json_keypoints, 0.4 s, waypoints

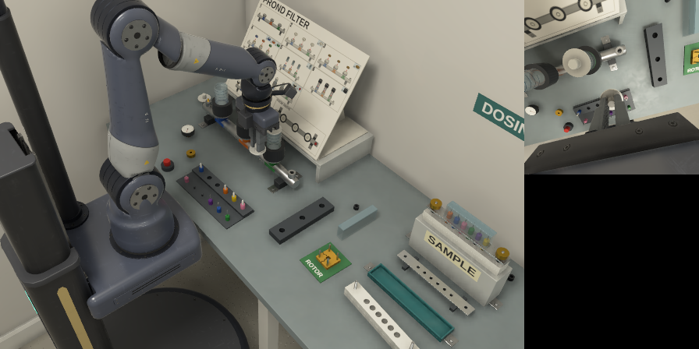R 385 -19 969, -1 -1 -100, 1 -100 1, 13. Base. Camera -233 -850 1892, 43 57 -70, 79 -61 -1
{"arm": {"points": [385.6, -17.5, 1089.2, 384.8, -2.3, 969.1, 384.9, -35.1, 969.4]}, "base": [0.0, 0.0, 0.000]}

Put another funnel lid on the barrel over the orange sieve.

{"arm": {"points": [436.4, 80.4, 1116.0, 436.0, 94.9, 995.9, 436.1, 65.1, 996.0]}, "base": [-0.2, 0.0, 0.000]}
